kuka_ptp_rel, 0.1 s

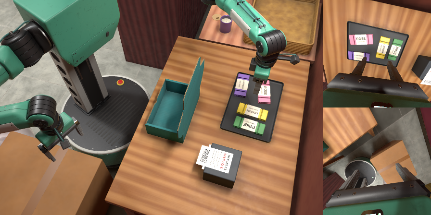R joints 114 78 -100 124 -78 98 -133, 436 -383 189, 0 0 -100, 0 -100 0, 110. L joints 94 25 -87 53 91 -96 50, 777 245 160, 0 0 -100, 37 -93 0, 62. Torso joints 504. Base. Camera 1031 -483 1103, -41 37 -83, 75 66 -7

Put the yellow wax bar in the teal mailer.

L: PTP_REL {A1 -0.65, A2 -0.15, A3 0.00, A4 0.10, A5 -0.31, A6 0.52, A7 -0.28}
